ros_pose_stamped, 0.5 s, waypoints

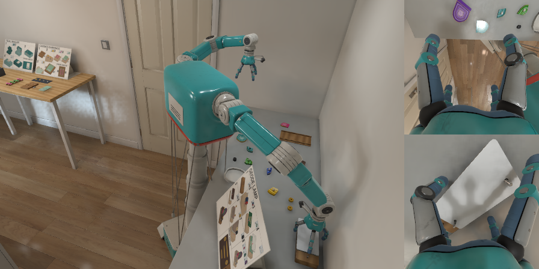R 215 -688 50, 2 3 -100, 69 -72 -1, 104, tips 0 -59 123, 96 0 109, 0 59 124, -94 0 111. L 423 175 438, 0 0 -100, 0 -100 0, 126, tips 0 73 123, 73 0 123, 0 -73 123, -73 0 123. Base. Camera -541 -1082 1058, 38 73 -57, 89 -45 2
right_pose: {position: {x: 0.2145, y: -0.6880, z: 0.0497}, orientation: {x: -0.928, y: -0.372, z: -0.017, w: 0.010}}
right_gripper: {position: 0.1038}
right_thumb: {thumb_x: 0.0000, thumb_y: -0.0586, thumb_z: 0.1234}
right_index: {index_x: 0.0958, index_y: 0.0000, index_z: 0.1088}
right_middle: {middle_x: 0.0000, middle_y: 0.0586, middle_z: 0.1237}
right_ring: {ring_x: -0.0937, ring_y: 0.0000, ring_z: 0.1108}
left_pose: {position: {x: 0.4230, y: 0.1751, z: 0.4384}, orientation: {x: 1.000, y: -0.001, z: -0.001, w: 0.001}}
left_gripper: {position: 0.1261}
left_thumb: {thumb_x: 0.0000, thumb_y: 0.0727, thumb_z: 0.1231}
left_index: {index_x: 0.0728, index_y: 0.0000, index_z: 0.1231}
left_middle: {middle_x: 0.0000, middle_y: -0.0728, middle_z: 0.1231}
left_ring: {ring_x: -0.0728, ring_y: 0.0000, ring_z: 0.1231}
base: {forward: 0.0000, left: 0.0000, turn_left: 0.000}

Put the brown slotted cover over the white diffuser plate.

right_pose: {position: {x: 0.2527, y: -0.6345, z: 0.1050}, orientation: {x: -0.928, y: -0.372, z: -0.017, w: 0.011}}
right_gripper: {position: 0.1015}
right_thumb: {thumb_x: 0.0000, thumb_y: -0.0587, thumb_z: 0.1233}
right_index: {index_x: 0.0958, index_y: 0.0000, index_z: 0.1087}
right_middle: {middle_x: 0.0000, middle_y: 0.0574, middle_z: 0.1237}
right_ring: {ring_x: -0.0958, ring_y: 0.0000, ring_z: 0.1087}
left_pose: {position: {x: 0.4238, y: 0.1750, z: 0.4378}, orientation: {x: 1.000, y: 0.000, z: 0.001, w: 0.000}}
base: {forward: -0.0001, left: -0.0001, turn_left: 0.001}
